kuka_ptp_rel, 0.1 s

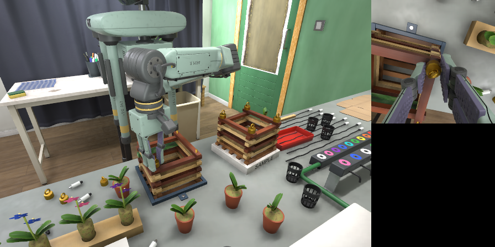R joints -35 112 80 102 67 95 -85, 668 -166 137, 0 0 -100, 24 -97 0, 22. Torso joints 581. Base. Camera 1097 -297 471, -79 41 -46, 47 88 -1

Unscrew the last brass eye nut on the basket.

PTP_REL {A1 -0.05, A2 0.05, A3 -0.04, A4 0.04, A5 -0.04, A6 -0.04, A7 -11.52}
GRIP(13.3)
